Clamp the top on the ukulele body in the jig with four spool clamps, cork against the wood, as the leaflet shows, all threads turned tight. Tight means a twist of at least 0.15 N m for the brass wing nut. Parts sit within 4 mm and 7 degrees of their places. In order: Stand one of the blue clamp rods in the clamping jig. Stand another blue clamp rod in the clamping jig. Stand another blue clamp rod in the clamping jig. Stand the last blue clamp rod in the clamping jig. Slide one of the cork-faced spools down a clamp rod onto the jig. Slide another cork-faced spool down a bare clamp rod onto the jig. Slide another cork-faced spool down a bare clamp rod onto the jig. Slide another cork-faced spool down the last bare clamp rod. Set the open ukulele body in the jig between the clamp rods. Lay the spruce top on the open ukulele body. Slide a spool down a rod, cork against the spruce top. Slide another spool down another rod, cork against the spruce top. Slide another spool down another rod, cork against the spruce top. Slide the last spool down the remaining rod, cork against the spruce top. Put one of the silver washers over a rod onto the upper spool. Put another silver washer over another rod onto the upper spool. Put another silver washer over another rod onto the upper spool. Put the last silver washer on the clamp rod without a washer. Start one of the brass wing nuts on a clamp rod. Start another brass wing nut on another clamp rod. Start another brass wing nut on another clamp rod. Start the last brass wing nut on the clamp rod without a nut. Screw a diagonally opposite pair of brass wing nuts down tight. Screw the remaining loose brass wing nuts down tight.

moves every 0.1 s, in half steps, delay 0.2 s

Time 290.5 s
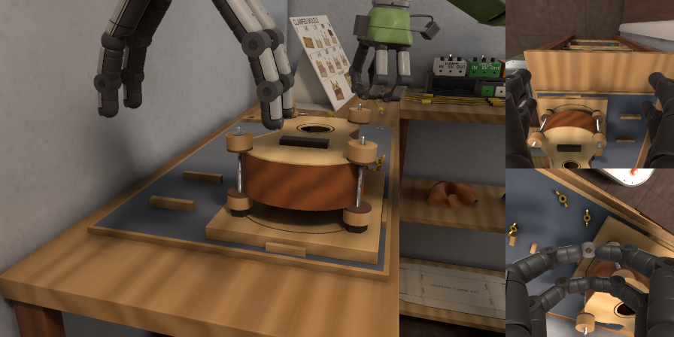C520 R551536433490599498519500402011t518486631i518513631m482506630r482494630e630501452 L489519342500600500405500531126t518571647i518429647m482429647r482571647e560482352

R464488400498492501500
R464492400498494501500
R464492400498494501500
R464494402498492501500
R464494402496492501500
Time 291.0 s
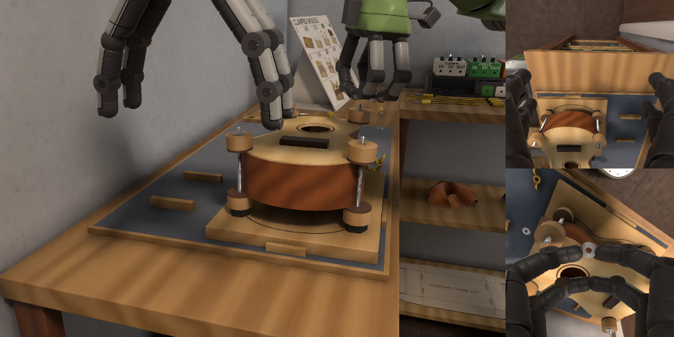C520 R541532407491600499526501403011t518486631i518513631m482506630r482494630e612498443 L489519342500600500405500531126t518571647i518429647m482429647r482571647e560482352

R462492402496492501500
R463492404499492502500
R468498417499494502500
R475502434498496501500
R487502466
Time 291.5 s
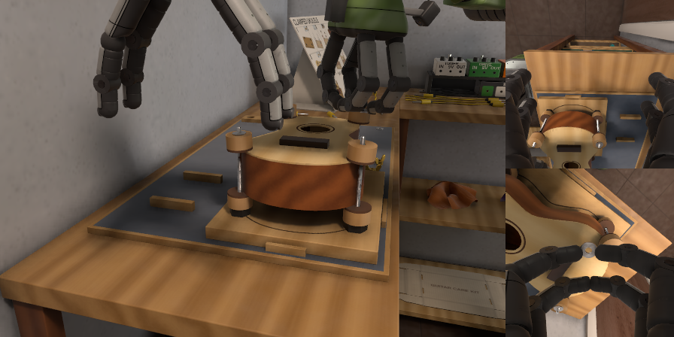C520 R531531381491600498532501405011t518486631i518513631m482506630r482494630e596494428 L489519342500600500405500531126t518571647i518429647m482429647r482571647e560482353

R496500491497498503500
hold
hold
R503500503500500500500
hold
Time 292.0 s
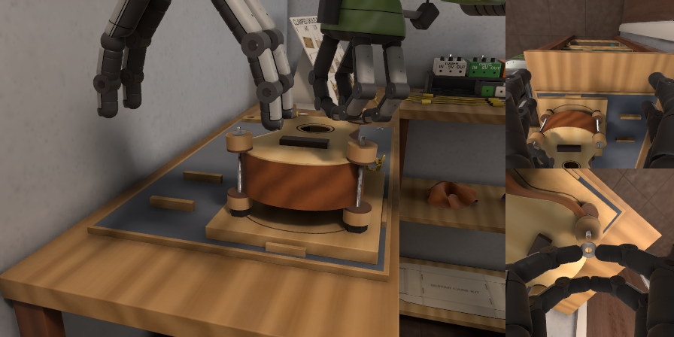C520 R528531374491599496534500406011t518486631i518513631m482506630r482494630e592492422 L489519342500600500405500531126t518571647i518429647m482429647r482571647e561482353

R502504501
R507512502504500501500
R507520504
R507520502
R504514501
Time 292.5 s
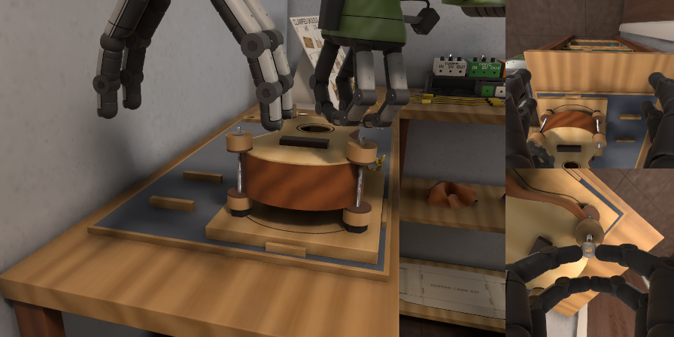C520 R529533374491600498534502406011t518486631i518513631m482506630r482494630e592492422 L489519342500600500405500531126t518571647i518429647m482429647r482571647e560482352

hold
R502500501
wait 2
R504500501
R504502501
R504506501
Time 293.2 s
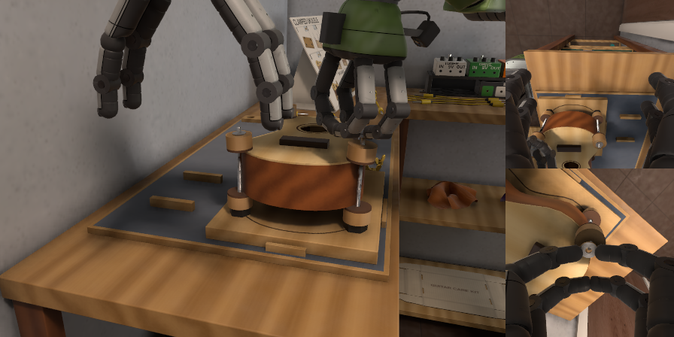C520 R529536375491600498534502406011t518486631i518513631m482506630r482494630e593493423 L489519342500600500405500531126t518571647i518429647m482429647r482571647e560482353

R502510501
hold
hold
hold
hold
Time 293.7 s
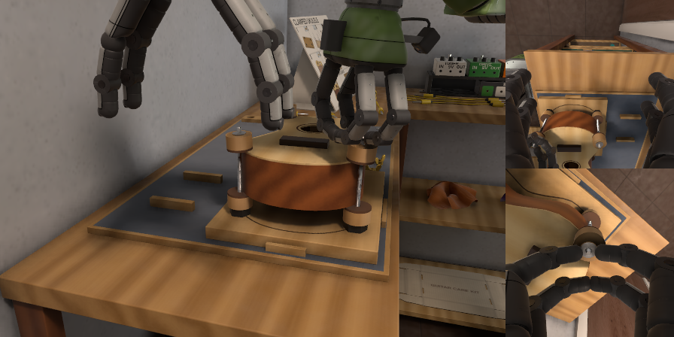C520 R529538375491600498534502406011t518486631i518513631m482506630r482494630e593494423 L489519342500600500405500531126t518571647i518429647m482429647r482571647e560482353

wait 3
R502502501500502500500t500502499i500497499m500498499r500502499
R502506501t501500500i500499500m500499500r500501500
Rt500499500i500501500m500501500r500499500
R502500501500498500500t500498500i500502500m500502500r500498500
R502498501t500497500i500503499m500503499r500497499
R503492503t500496501i500504500m500503500r500497500
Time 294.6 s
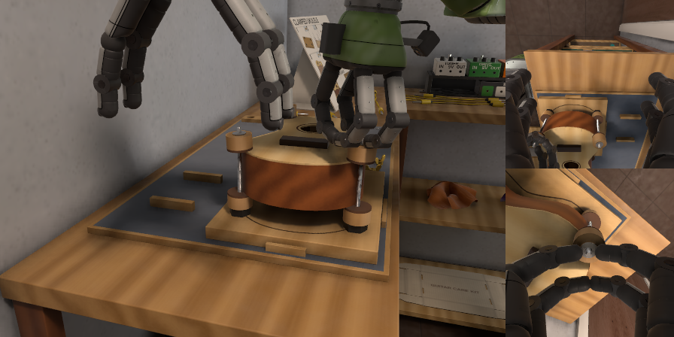C520 R529539375491600499533502406011t519486630i518513631m482507630r482493630e593494423 L489519342500600500405500531126t518571647i518429647m482429647r482571647e560482353

R505476513t500491500i500509500m500512500r500488500
R511464528t500494500i500506500
R520470563t500497500m500510501r500490501
R526486594t500501500
R530498610
